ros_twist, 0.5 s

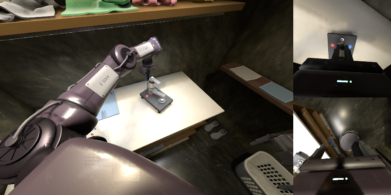R 356 -302 294, 0 0 -100, -87 -50 0, 110. L 667 326 185, 0 0 -100, 95 -32 0, 15. Base. Camera 125 36 685, 56 31 -77, 48 -88 0

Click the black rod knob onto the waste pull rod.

right_twist: {linear: {x: 0.000, y: 0.000, z: 0.000}, angular: {x: 0.00, y: 0.00, z: 0.00}}
right_gripper: {position: 0.110}
left_twist: {linear: {x: 0.003, y: -0.011, z: 0.001}, angular: {x: 0.00, y: 0.00, z: 0.00}}
left_gripper: {position: 0.000}
cmd_vel: {linear: {x: 0.000, y: 0.000}, angular: {z: 0.000}}
